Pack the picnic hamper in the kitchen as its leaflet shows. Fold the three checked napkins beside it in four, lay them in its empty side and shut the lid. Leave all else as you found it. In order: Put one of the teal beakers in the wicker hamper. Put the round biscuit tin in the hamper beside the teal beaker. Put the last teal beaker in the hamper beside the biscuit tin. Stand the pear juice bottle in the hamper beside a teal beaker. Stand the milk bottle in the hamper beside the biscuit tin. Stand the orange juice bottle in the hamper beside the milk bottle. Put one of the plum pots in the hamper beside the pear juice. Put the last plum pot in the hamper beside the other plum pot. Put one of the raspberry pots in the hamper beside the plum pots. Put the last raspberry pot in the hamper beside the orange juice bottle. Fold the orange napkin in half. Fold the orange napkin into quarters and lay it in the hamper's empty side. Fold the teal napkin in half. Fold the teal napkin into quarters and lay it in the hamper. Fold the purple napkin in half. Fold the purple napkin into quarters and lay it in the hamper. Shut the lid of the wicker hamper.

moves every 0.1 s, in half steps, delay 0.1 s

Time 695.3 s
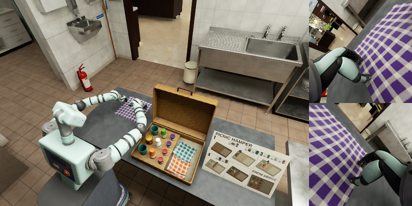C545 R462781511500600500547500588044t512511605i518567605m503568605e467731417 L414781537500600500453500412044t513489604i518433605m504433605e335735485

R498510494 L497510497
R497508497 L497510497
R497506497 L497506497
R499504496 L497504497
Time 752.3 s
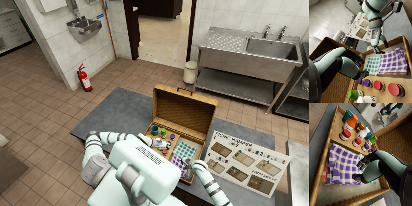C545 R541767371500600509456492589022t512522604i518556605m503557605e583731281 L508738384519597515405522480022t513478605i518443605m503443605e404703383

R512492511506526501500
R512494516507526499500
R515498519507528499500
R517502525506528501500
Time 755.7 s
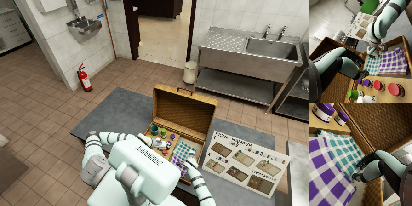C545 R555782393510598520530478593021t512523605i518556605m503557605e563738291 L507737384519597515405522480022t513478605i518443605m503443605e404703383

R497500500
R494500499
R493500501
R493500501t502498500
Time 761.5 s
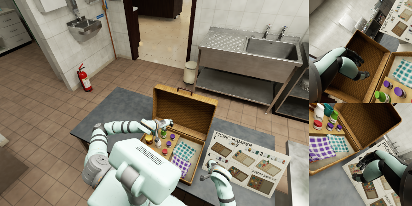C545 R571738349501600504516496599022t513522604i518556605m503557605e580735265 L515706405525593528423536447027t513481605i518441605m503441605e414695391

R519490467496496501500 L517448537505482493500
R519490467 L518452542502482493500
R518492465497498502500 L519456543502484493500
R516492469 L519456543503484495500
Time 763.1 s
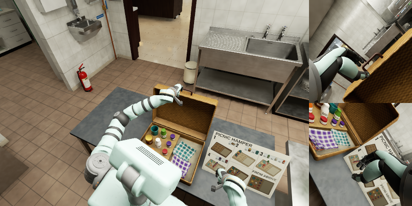C545 R579735336500600500512500599022t513522604i518556605m503557605e585730252 L535674448523587544459549423027t513481605i518441605m503441605e447677397

L525504554
L522506547
L518506539
L511504527
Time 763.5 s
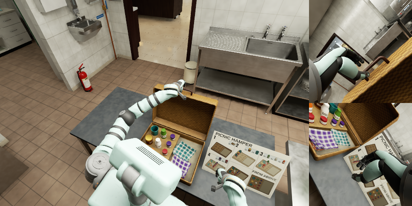C545 R579735336500600500512500599022t513522604i518556605m503557605e585730252 L540675460522587544460549422027t513481605i518441605m503441605e455674396

L505502516
L502498509
hold
hold
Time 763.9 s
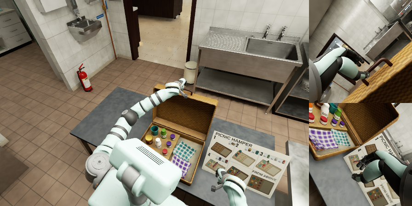C545 R579735336500600500512500599022t513522604i518556605m503557605e585730251 L542676464523587544460550423027t513481605i518441605m503441605e459672395

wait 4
R496498498
hold
R497496500
hold
hold
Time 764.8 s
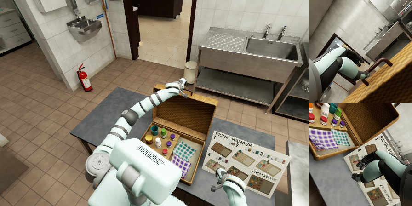C545 R579735336500600500512500599022t513522604i518556605m503557605e585730252 L542676464523587544460550423027t513481605i518441605m503441605e459672395

L497502500
L500506503
L501510507
L501512507
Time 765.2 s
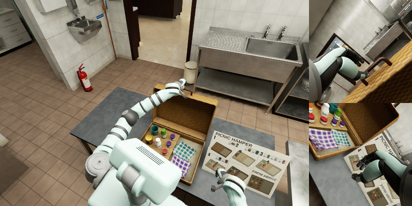C545 R579735336500600500512500599022t513522604i518556605m503557605e585730252 L543677464523587544460550423027t513481605i518441605m503441605e459672395

L501514507
L502514509
L502514509
L502514506
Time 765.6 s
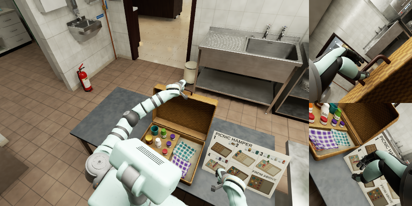C545 R579735336500600500512500599022t513522604i518556605m503557605e585730252 L543681466523587544460550423027t513481605i518441605m503441605e461673394

L501512504
L501508504
L498506504
L498502501
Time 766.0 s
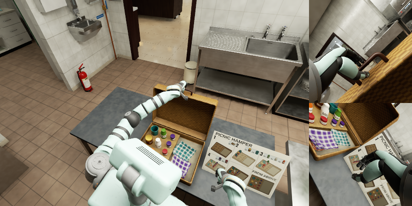C545 R579735336500600500512500599022t513522604i518556605m503557605e585730252 L544684468523587544460550423027t513481605i518441605m503441605e462674394

hold
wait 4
L494496499
hold
hold
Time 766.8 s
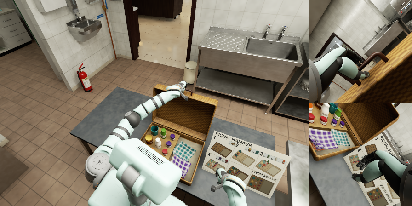C545 R579735336500600500512500599022t513522604i518556605m503557605e585730252 L544685469523587544460550423027t513481605i518441605m503441605e462674394

hold
L498498497t500493500i500504500m500505500
hold
Li500504500m500505500
Lt500494500i500504500m500506500
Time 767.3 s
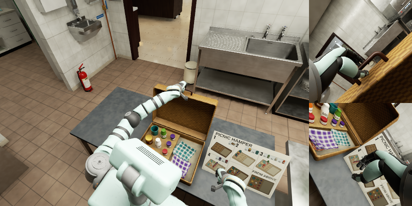C545 R579735336500600500512500599022t513522604i518556605m503557605e585730252 L544685469523587544460550423019t513476605i518444605m503445605e462674394

L496496498t500495500i500504500m500505500
Lt500495500i500504500m500506500
Lt500494500i500505500m500506500
Lt500494500i500505500m500506500
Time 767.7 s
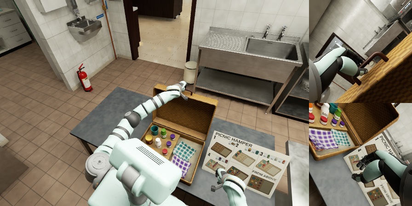C545 R579735336500600500512500599022t513522604i518556605m503557605e585730252 L544685469523587544460550423008t513470605i518449605m503451606e462674394

Lt500499499i500505500m500506499
Lt500500499i500505500m500501499
Lt500495499i499501500m500502499
Lt501488497i499504498m501504498
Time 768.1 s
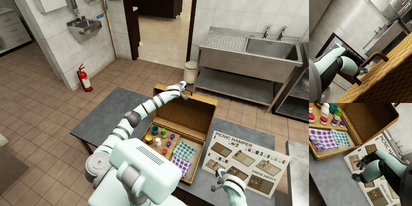C545 R579735336500600500512500599022t513522604i518556605m503557605e585730252 L544685469523587544460550423004t513470605i518453606m503454606e462674394

Lt502482494i499507496m501506497
Lt502480493i499510496m501507497
hold
hold
hold
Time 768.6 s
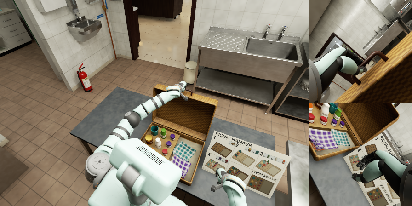C545 R579735336500600500512500599022t513522604i518556605m503557605e585730252 L544685469523587544460550423000t513467605i517454605m504456605e462674394

hold
L494494492502500499500e493496503
L492494486
L487494480503500498500
L486492476
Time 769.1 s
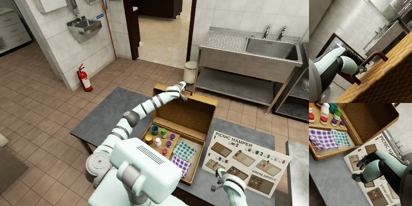C545 R579735337500600500512500599022t513522604i518556605m503557605e585730251 L544685467523586545461551423000t513466605i517454605m504455606e460674394

L483492472503500498500
L483492470503500498500
L482492468504500499500
L480492465504500499500
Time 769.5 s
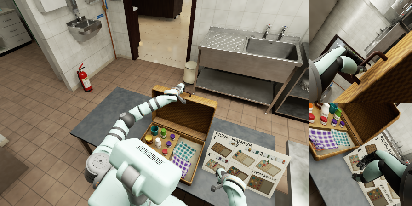C545 R579735336500600500512500599022t513522604i518556605m503557605e585730251 L541684461525584548462554425000t513465605i517453605m504455606e454678396

L477492462503500498500
L478494459505500496500
L476494458506500498500
L475496456506500498500e470516501
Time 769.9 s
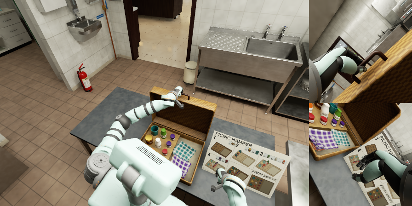C545 R579735336500600500512500599022t513522604i518556605m503557605e585730251 L536682453527581552463558427000t513465605i517453605m504456606e447683396

L475498456505500496500e472516500
L475500456505500496500e475520497
L475500456506500498500t501485493i500511495e476520496
L475502456506500498500e478522495
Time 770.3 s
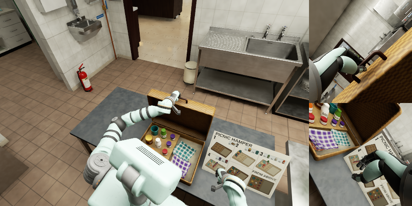C545 R579735336500600500512500599022t513522604i518556605m503557605e585730252 L531682443529578555464562430000t513464605i517453605m504456605e441687396

L475502456506500498500e479524493
L475504456507498497500e479524493
L476506457507498497500t501485494i499509496
L476506458506500498500
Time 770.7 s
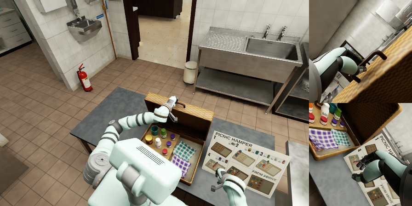C545 R579735336500600500512500599022t513522604i518556605m503557605e585730252 L527684434531574560467567434000t513464604i518454604m504457605e435693394

L475508456507500497500
L475510456506500495500
L476512457507500497500
L476512457507500497500e480522488
